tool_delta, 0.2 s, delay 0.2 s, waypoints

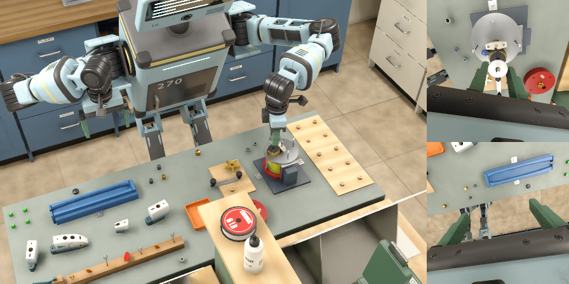R -338 1135 1191, -1 100 -1, -93 -1 -38, 110. L 172 1259 1267, 0 100 0, 5 0 -100, 34. Base. Camera 1424, -1 71 70, 100 2 0

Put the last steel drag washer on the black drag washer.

R500500500 L501499530500499500490 B500500500
